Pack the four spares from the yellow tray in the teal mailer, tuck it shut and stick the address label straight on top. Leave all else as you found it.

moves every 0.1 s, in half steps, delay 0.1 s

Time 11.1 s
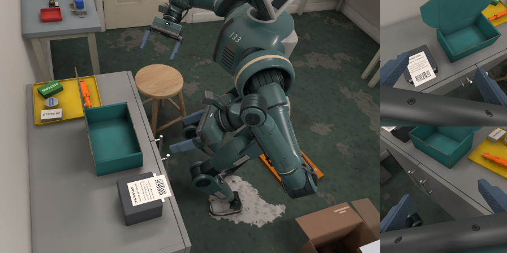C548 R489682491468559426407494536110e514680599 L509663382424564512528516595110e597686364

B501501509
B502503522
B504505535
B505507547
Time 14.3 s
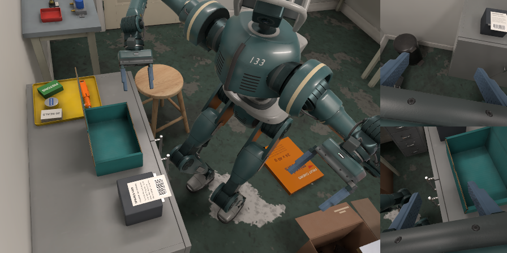C548 R475689450518567428404496473078e476645563 L587663345433564462463516592110e668686385

R415518567510500501500
R409522559511500500500
R406522542510502501500
R401522528510502501500
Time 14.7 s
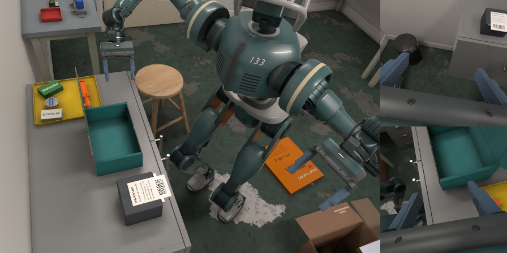C548 R459692462517571432404497473078e482640567 L587663345433564462463516592110e668686385

R397522512510502501500
R395524497511504500500
R398524480511504500500
R403522467510504501500
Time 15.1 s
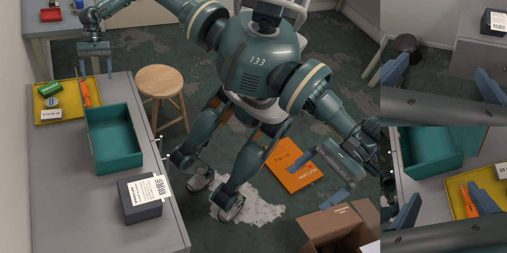C548 R435697465516576437403499475078e474650561 L587663345433564462463516592110e668686385

R404520457508502503500
R406518450508502503500
R406520447510504501500
R408518447511504503500
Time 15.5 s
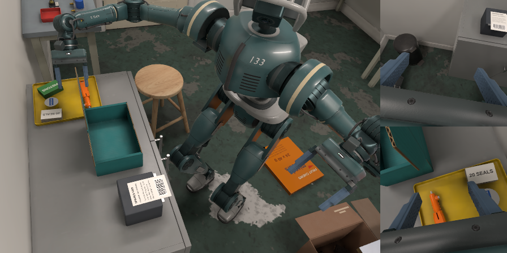C548 R415701456514580442403500476078e462668543 L587663345433564462463516592110e668686385

R414516450508502503500
R424514454508502503500
R452510471
hold
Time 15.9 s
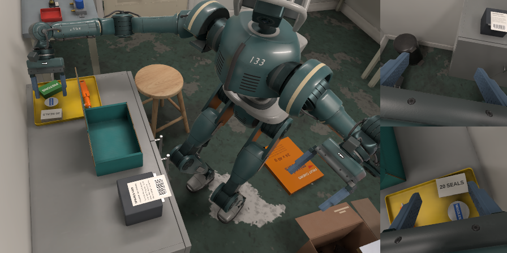C548 R400705448514583446403501477078e454671519 L587663345433564462463516592110e668686385

hold
hold
R497524491
R497550483
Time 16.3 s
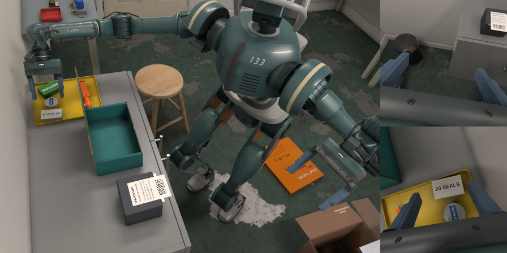C548 R398705447512584447403500478078e453671516 L587663345433564462463516592110e668686385

R499560482
R500556483
R501546490
R501540493
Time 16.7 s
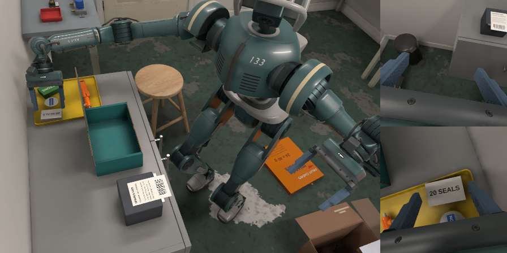C548 R398717443512584447403500478078e454674513 L587663345433564462463516592110e668686385

R499532499
R500524500
hold
hold
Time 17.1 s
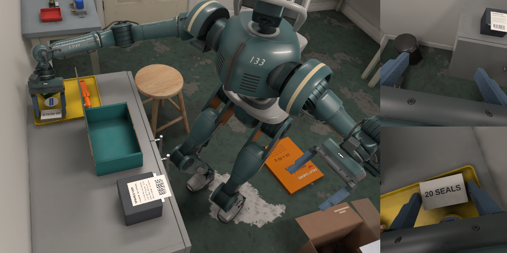C548 R398723443512584447403500478078e454677512 L587663345433564462463516592110e668686385

R499500499
R500500500500500500497
R500500500
R500500500500500500497
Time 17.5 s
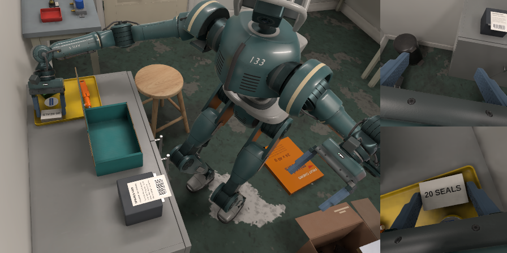C548 R398723443512584447403500478075e455677512 L587663345433564462463516592110e668686385

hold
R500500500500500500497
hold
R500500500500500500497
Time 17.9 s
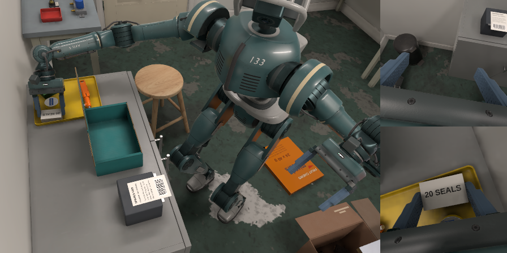C548 R398723443512584447403500478069e455677512 L587663345433564462463516592110e668686385

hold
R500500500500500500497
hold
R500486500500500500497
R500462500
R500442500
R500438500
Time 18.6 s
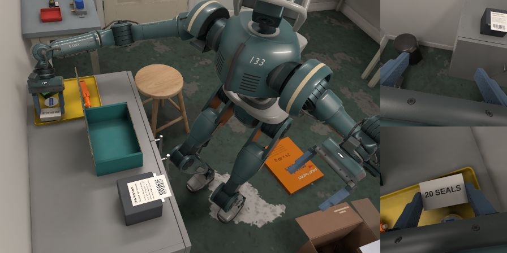C548 R398720442512584447403500478069e454676512 L587663345433564462463516592110e668686385

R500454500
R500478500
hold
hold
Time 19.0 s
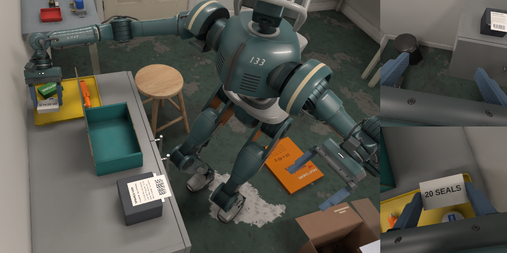C548 R398711443512584447403500478069e453672513 L587663345433564462463516592110e668686385

hold
R511472511500508500500
R524446524500518500500
R538452541500528500500
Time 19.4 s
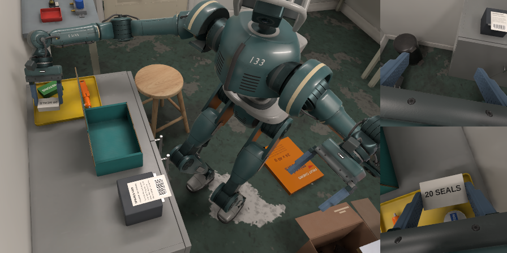C548 R399707444510584446402500481069e453672515 L587663345433564462463516592110e668686385

R551480548500536500500
R555498553500540500500
R556498554499540499500
R556498554499538499500
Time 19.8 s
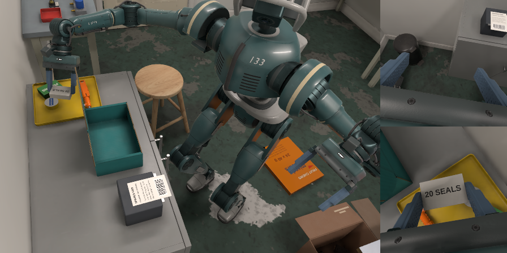C548 R409703454495584446400499507069e459670537 L587663345433564462464516592110e668686385

R558498553500540500500
R558498550500540500500
R555498547499538499500
R554500540499538499500
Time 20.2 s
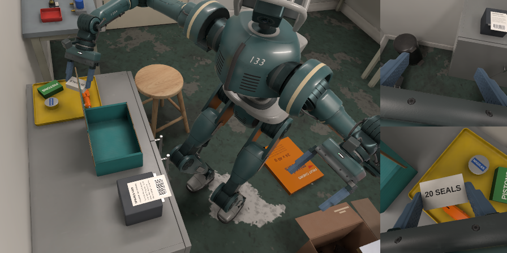C548 R421702465480584449406499535069e469657556 L587663345433564462463516592110e668686385

R554500531500540497500
R551498517500540497500
R548500506500540497500e510494507
R544502488500540500500
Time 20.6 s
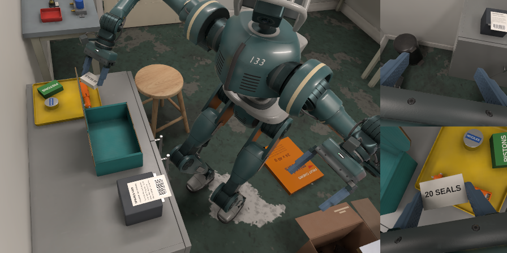C548 R432702470467584456420500560069e477645563 L587663345433564462463516592110e668686385

R541500468500540500500
R536498439499540499500
R527498417499538499500
R519500400499534499500
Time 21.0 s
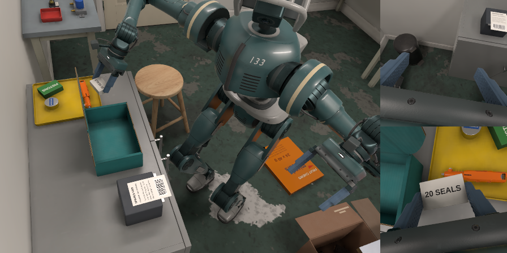C548 R440702462456584467440500580069e471655558 L587663345433564462463516592110e668686385

R513500391501528499500
R511498388501524499500
R513500388500522500500e473548341
R513508394500522500500e481510361
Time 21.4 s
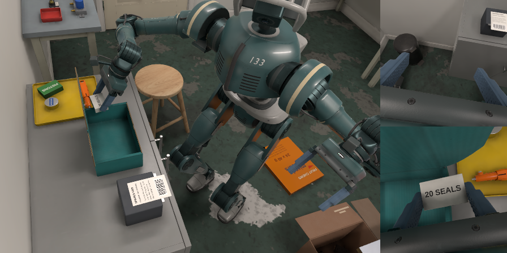C548 R442701440451584476457500590069e458678527 L587663345433564462463516592110e668686385

R509518407501520501500e486486390
R505542442500512500500e496494442
R503568477500504500500e504516490
R500580500
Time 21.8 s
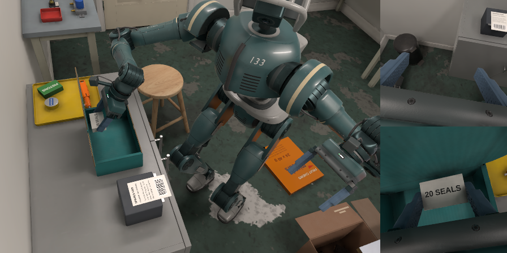C548 R444707424448584483468500595069e455679504 L587663345433564462463516592110e668686385

R499576501
R500560500
R500542500500500500510
R501520501
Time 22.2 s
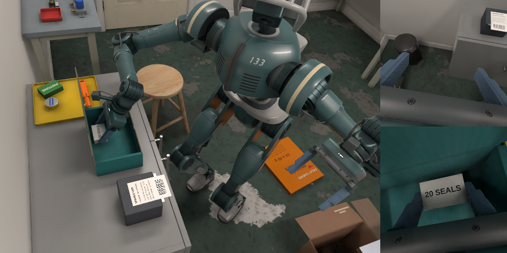C548 R444722424448584483468500595069e457684506 L587663345433564462463516592110e668686385

hold
R500500500
hold
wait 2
R503466500
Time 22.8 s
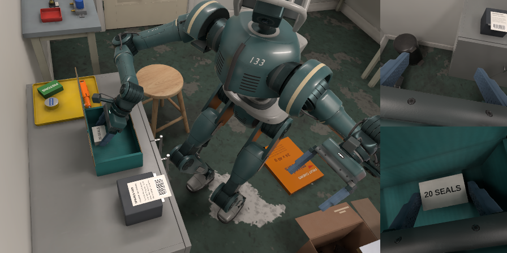C548 R444723424448584483468500595079e457685507 L587663345433564462463516592110e668686385

R504432501
R507410501
R511412503e485458490
R524424507e482442493
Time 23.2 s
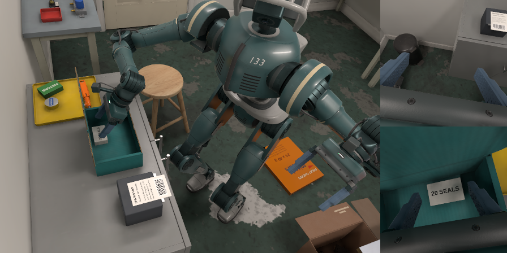C548 R445710424448584483468500595079e456681505 L587663345433564462463516592110e668686385

R534440512500500500500e483440497
R527466510e490462499
R510488504
hold
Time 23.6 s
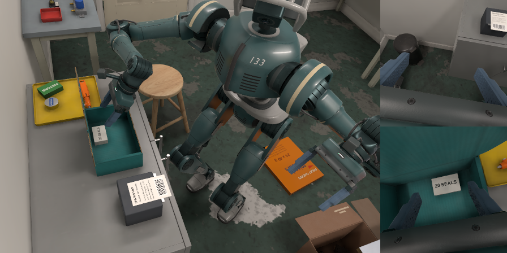C548 R450699426448584483468500595079e453671504 L587663345433564462463516592110e668686385

hold
B500500499
B500502492
B501505478
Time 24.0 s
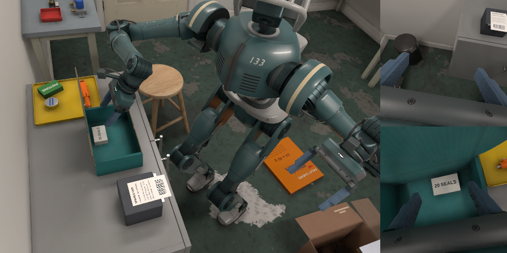C548 R450699426448584483468500595079e453671504 L587663345433564462464516592110e668686385

B502509461
B504512446
B505514436
B505515429
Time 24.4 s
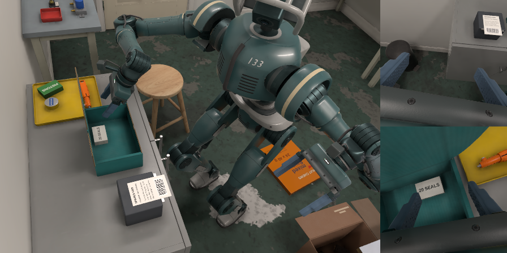C548 R447699438446584489480500598079e458671513 L573663341429564471475516595110e660686374

B505516426
B504516428
B504514435
B504512444
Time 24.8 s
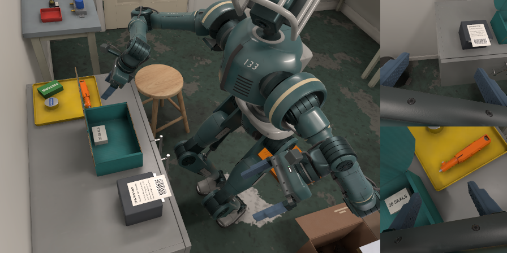C548 R446700460445584500500500600079e471671531 L548663339424564486495516599110e640686352

B503510456
B502506471
hold
hold
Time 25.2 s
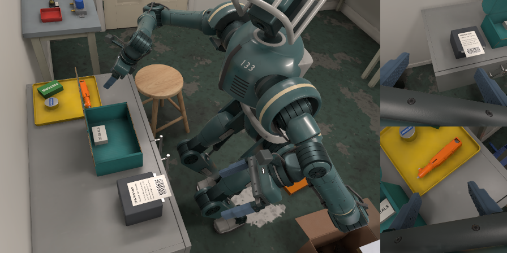C548 R447699472446584507512500599079e482671541 L535663339423564495507516599110e626686341

hold
hold
hold
hold
R489502500501480499467
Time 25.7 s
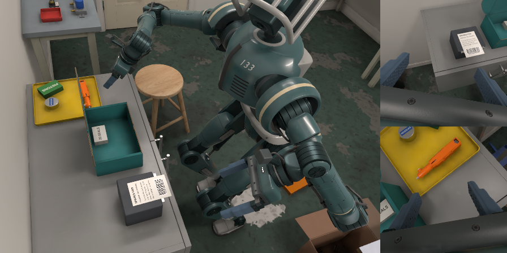C548 R446700472446584507512500599079e482671541 L535663340423564495506516599110e625686341

R479504501504458496500
R473506504506448497500
R475506503506448497500
R475504503504448496500
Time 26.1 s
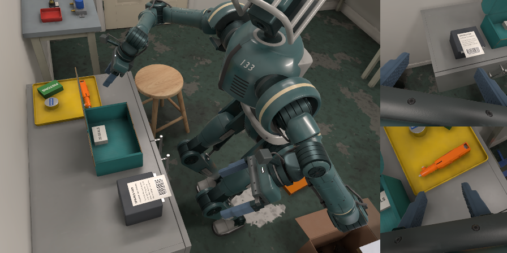C548 R444700472447585498493498600059e484670546 L535663340423564495506516599110e625686341

R475504503506448494500
R475504503504448496500
R476504501506448497500
R477506503506448497500
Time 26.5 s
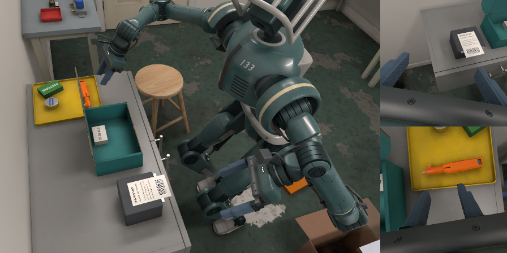C548 R438701472455587481453495588046e488668552 L535663340423564495506516599110e625686341

R479506504506448497500
R477506506504446496500
R479504504506446494500
R477504503506448497500
